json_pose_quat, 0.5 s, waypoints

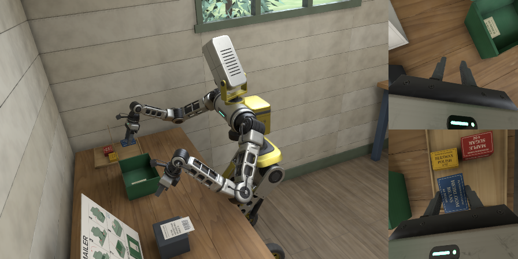R 610 -283 89, 41 7 -91, 18 -98 1, 55. L 510 274 104, 48 -29 -83, -52 -85 0, 34. Base. Camera 556 1304 892, -19 -87 -45, -96 27 -10
{"right": {"position": [0.610, -0.283, 0.089], "rotation": [0.017, -0.972, -0.090, -0.215], "gripper": 0.055}, "left": {"position": [0.510, 0.274, 0.104], "rotation": [0.080, 0.920, -0.260, 0.282], "gripper": 0.034}, "base": [0.000, 0.000, 0.000]}

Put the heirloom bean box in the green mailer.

{"right": {"position": [0.598, -0.080, 0.122], "rotation": [0.015, -0.965, -0.059, -0.256], "gripper": 0.050}}
